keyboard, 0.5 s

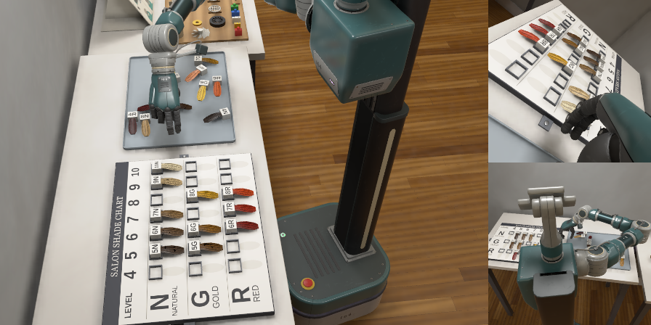R -189 989 1077, -1 100 0, 10 0 -100, 34, tips 15 22 124, 24 71 125, 6 72 125, -10 40 66, -21 39 59. Base. Camera 1070, 0 73 69, 100 0 0

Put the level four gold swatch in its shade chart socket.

> a24 f1 w111
